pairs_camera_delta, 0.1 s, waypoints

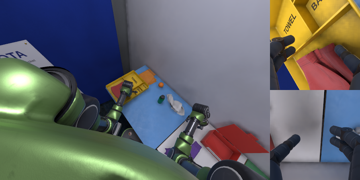R 487 286 771, 0 49 87, -68 -64 36, 55, tips 0 -37 145, 12 35 146, -12 36 146. L -45 0 990, 13 -13 98, -17 97 15, 74, tips 0 46 145, 12 -45 146, -12 -44 147. Base. Camera 933, 0 -50 -87

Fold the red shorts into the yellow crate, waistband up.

R: position x=+0 y=+0 z=+0 rotation rx=-0.1 ry=+0.0 rz=-0.2 grip=+1 thumb thumb_x=+0 thumb_y=-1 thumb_z=+0 index index_x=+0 index_y=+0 index_z=+0 middle middle_x=+0 middle_y=+0 middle_z=+0 | L: position x=-5 y=+1 z=-26 grip=+1 thumb thumb_x=+0 thumb_y=+0 thumb_z=+0 index index_x=+0 index_y=-1 index_z=+0 middle middle_x=+0 middle_y=-1 middle_z=+0 | base forward=+0 left=+0 turn_left=+0.0
